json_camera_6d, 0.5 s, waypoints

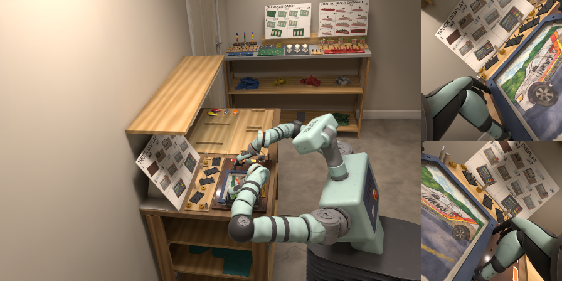R 157 144 1730, 7 84 54, -97 -6 22, 52, tips 11 -6 102, 13 80 106, 5 37 62. L 108 273 1531, 6 85 53, 98 6 -20, 52, tips 12 6 103, 13 -80 106, 5 -36 62. Base. Camera 1085, -10 -84 -53
{"right": {"position": [0.157, 0.144, 1.730], "rotation": [-0.214, 0.536, -0.816, -0.975, -0.061, 0.216], "gripper": 0.052, "thumb": [0.011, -0.006, 0.102], "index": [0.013, 0.080, 0.106], "middle": [0.005, 0.037, 0.062]}, "left": {"position": [0.108, 0.273, 1.531], "rotation": [0.201, -0.525, 0.827, 0.978, 0.059, -0.201], "gripper": 0.052, "thumb": [0.012, 0.006, 0.103], "index": [0.013, -0.080, 0.106], "middle": [0.005, -0.036, 0.062]}, "base": [0.000, 0.000, 0.000]}

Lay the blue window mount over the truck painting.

{"right": {"position": [0.158, 0.152, 1.730], "rotation": [-0.207, 0.533, -0.820, -0.976, -0.056, 0.210], "gripper": 0.051, "thumb": [0.017, -0.006, 0.103], "index": [0.017, 0.078, 0.107], "middle": [0.005, 0.037, 0.062]}, "left": {"position": [0.110, 0.276, 1.536], "rotation": [0.209, -0.531, 0.821, 0.976, 0.065, -0.207], "gripper": 0.050, "thumb": [0.017, 0.006, 0.103], "index": [0.017, -0.077, 0.107], "middle": [0.005, -0.037, 0.062]}, "base": [0.000, 0.000, 0.000]}
